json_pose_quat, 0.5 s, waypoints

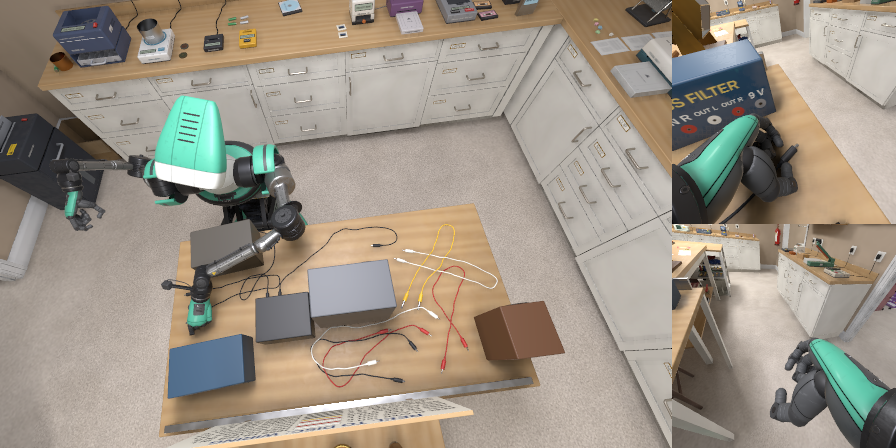R 252 -455 132, 30 39 -87, 82 -58 2, 17, tips 17 24 106, 17 69 108, 6 44 75, -10 40 66, -22 39 60. L 626 -114 3, -1 -46 -89, -100 -2 2, 14, tips 17 -26 106, 17 -68 108, 7 -43 74, -9 -40 66, -22 -39 60. Base. Camera 835 443 1110, -43 0 -90, 11 99 -5
{"right": {"position": [0.252, -0.455, 0.132], "rotation": [0.110, -0.857, -0.447, -0.230], "gripper": 0.017, "thumb": [0.017, 0.024, 0.106], "index": [0.017, 0.069, 0.108], "middle": [0.006, 0.044, 0.075], "ring": [-0.010, 0.040, 0.066], "little": [-0.022, 0.039, 0.060]}, "left": {"position": [0.626, -0.114, 0.003], "rotation": [0.173, 0.695, -0.680, 0.158], "gripper": 0.014, "thumb": [0.017, -0.026, 0.106], "index": [0.017, -0.068, 0.108], "middle": [0.007, -0.043, 0.074], "ring": [-0.009, -0.040, 0.066], "little": [-0.022, -0.039, 0.060]}, "base": [0.000, 0.000, 0.000]}

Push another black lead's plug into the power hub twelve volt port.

{"right": {"position": [0.251, -0.455, 0.132], "thumb": [0.017, 0.024, 0.107], "ring": [-0.010, 0.040, 0.065], "little": [-0.021, 0.040, 0.059]}, "left": {"position": [0.625, -0.117, -0.008], "rotation": [0.172, 0.698, -0.677, 0.159], "index": [0.017, -0.069, 0.108], "little": [-0.021, -0.039, 0.060]}}
